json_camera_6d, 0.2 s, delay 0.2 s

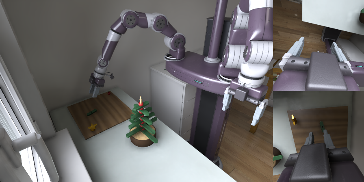R -273 16 1092, -36 85 39, -61 -53 59, 35. L 368 79 618, 6 85 52, -58 -39 72, 94. Base. Camera 1529, -6 -85 -52
{"right": {"position": [-0.273, 0.016, 1.092], "rotation": [-0.707, 0.028, -0.707, -0.610, -0.530, 0.589], "gripper": 0.035}, "left": {"position": [0.368, 0.079, 0.618], "rotation": [-0.814, 0.344, -0.468, -0.578, -0.392, 0.716], "gripper": 0.094}, "base": [0.000, 0.000, 0.000]}

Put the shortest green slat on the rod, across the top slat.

{"right": {"position": [-0.300, 0.063, 1.174], "rotation": [-0.698, 0.064, -0.713, -0.665, -0.428, 0.612], "gripper": 0.035}, "left": {"position": [0.367, 0.079, 0.618], "rotation": [-0.814, 0.345, -0.468, -0.578, -0.392, 0.716], "gripper": 0.094}, "base": [0.000, 0.000, 0.000]}
